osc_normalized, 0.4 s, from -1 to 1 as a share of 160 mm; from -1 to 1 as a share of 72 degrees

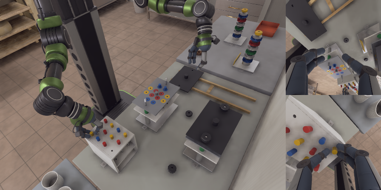R 494 -448 168, 0 1 -100, -66 -75 -1, 16, tips 0 -17 145, 12 16 146, -12 16 147. L 667 85 254, -9 -20 -98, 81 -58 4, 43, tips 0 31 145, 12 -29 147, -12 -29 146. Base. Camera 952 -577 800, -49 48 -73, 77 64 -9

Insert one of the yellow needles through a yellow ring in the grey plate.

[0.005, 0.002, 0.055, 0.000, 0.000, 0.000, 0.97, 0.000, 0.032, 0.000, 0.000, -0.031, 0.000, 0.000, -0.044, 0.001, 0.000, 0.000, 0.000, 0.000, 0.000, 0.000, 0.31, 0.000, 0.000, 0.000, 0.000, 0.000, 0.000, 0.000, 0.000, 0.000, 0.000, 0.000, 0.000]
